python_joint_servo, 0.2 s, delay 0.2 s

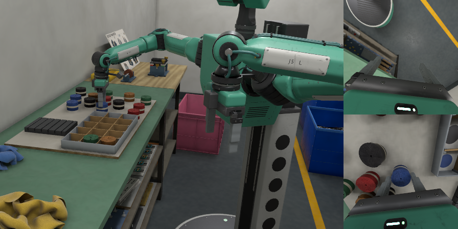R joints 98 79 -109 106 -92 78 -133, 501 -496 55, 0 0 -100, 34 94 0, 56. L joints 31 108 -16 126 112 -94 30, 356 466 268, 0 0 -100, 0 100 0, 110. Torso joints 571. Base. Camera 726 1153 594, -32 -89 -34, -95 32 5
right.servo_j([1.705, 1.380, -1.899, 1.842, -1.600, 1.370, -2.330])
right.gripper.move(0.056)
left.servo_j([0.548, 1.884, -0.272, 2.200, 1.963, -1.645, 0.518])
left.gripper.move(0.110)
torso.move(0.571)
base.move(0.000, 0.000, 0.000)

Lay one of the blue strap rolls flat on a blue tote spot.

right.servo_j([1.717, 1.385, -1.885, 1.848, -1.591, 1.397, -2.329])
right.gripper.move(0.046)
left.servo_j([0.550, 1.885, -0.274, 2.201, 1.963, -1.644, 0.518])
